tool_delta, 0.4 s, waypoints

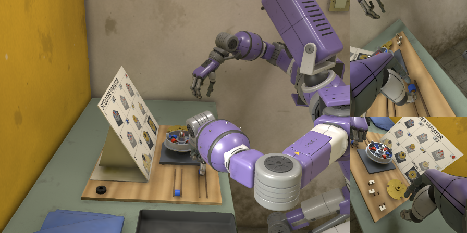R 124 507 1379, 0 100 0, -88 0 -48, 29, tips 15 25 124, 23 69 126, 6 69 125, -10 40 66. L 100 622 1015, 0 100 0, -2 0 -100, 14, tips 14 -27 124, 15 -67 126, 7 -43 74, -10 -40 66. Base. Camera 657, 1 40 92, 100 -2 0

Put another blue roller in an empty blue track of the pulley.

R500500500t500500500m500500500r500501500 L500500501500500500492t500495500i500506500m500500500r500500500
